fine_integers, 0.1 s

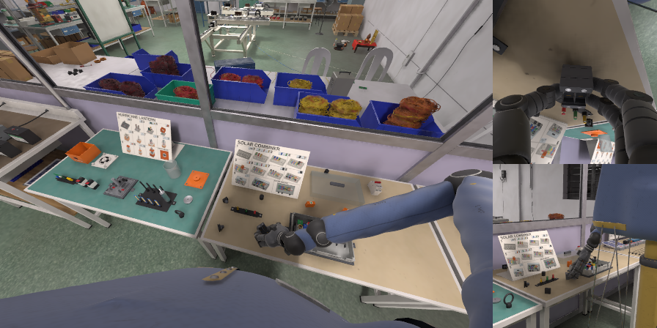R 416 -10 47, 34 39 -86, -75 66 1, 36, tips 0 -29 176, 15 29 178, -15 29 178. Base. Camera 131 13 905, 62 16 -77, 24 -97 0
41615,-1032,4708,-10751,24011,3117,3561,0,-2903,17581,1517,2916,17773,-1517,2900,17766,0,0,0

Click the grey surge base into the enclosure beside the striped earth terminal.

41651,-1336,3468,-10592,23462,3380,2065,0,-306,16588,1517,811,17079,-1517,888,17159,2,-5,2
